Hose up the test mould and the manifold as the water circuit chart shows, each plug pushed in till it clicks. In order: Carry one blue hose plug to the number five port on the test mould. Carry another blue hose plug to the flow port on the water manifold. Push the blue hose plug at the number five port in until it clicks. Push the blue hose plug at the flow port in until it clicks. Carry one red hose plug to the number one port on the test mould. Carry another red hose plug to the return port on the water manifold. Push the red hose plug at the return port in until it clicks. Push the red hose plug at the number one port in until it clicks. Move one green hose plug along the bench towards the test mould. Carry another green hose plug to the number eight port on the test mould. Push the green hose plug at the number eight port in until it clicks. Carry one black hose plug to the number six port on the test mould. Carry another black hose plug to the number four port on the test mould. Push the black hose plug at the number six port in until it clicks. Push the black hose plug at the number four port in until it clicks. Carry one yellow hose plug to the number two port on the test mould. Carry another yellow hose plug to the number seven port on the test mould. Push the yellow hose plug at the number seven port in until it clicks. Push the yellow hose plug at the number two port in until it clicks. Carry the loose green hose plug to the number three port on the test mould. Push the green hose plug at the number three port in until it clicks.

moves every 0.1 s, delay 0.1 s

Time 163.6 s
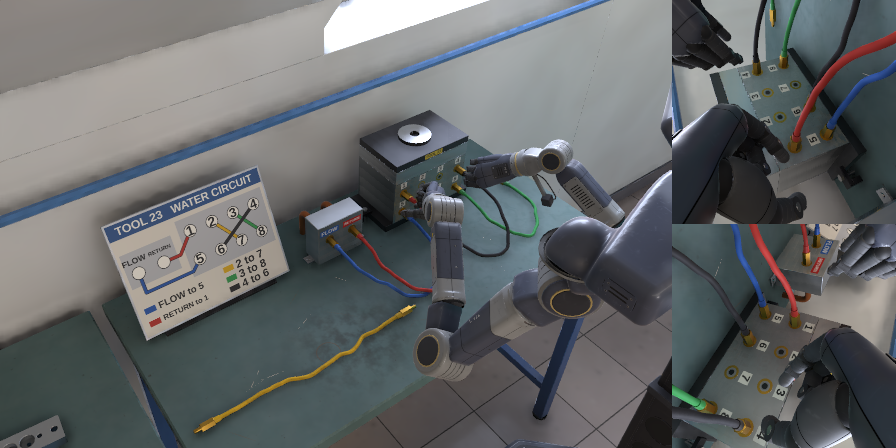C542 R594763589479558579407512466019t515523624i515571625m506543574r490540566l478539559e678771522 L548763556437558552431489428019t515477624i515429625m506457574r490459566l479461560e556760443

R496499477500514500500 L471499458499483500500
R496499477500514500500 L471499458499483501500e520510480
R496499477500514500500 L471500458499483501500
R496501477500514500500 L471501458500483500500
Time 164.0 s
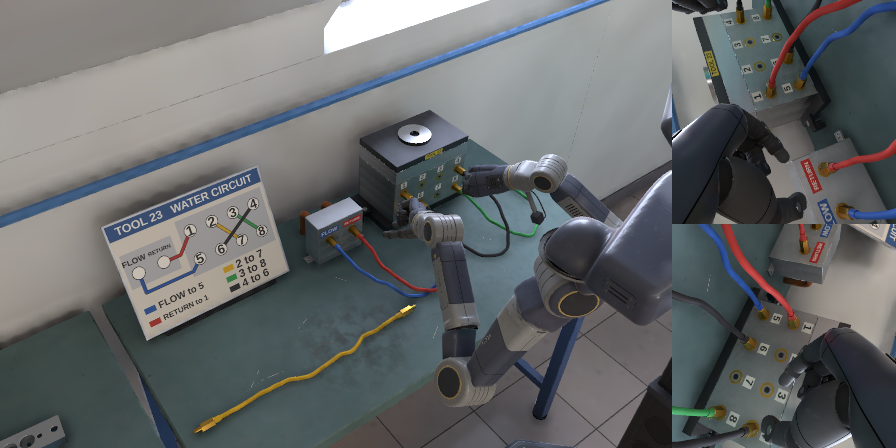C542 R592762579496558581402512486019t515523624i515571625m506543574r490540566l478539559e676772518 L535762537426558535451489414019t515477624i515429625m506457574r490459566l479461560e566766433

R496502477501515500500 L472502459500483500500
R495503476500515500500 L472503459499483500500
R495504477500516500500 L473505460499483500500
R495505477500518500500 L474505462500482500500
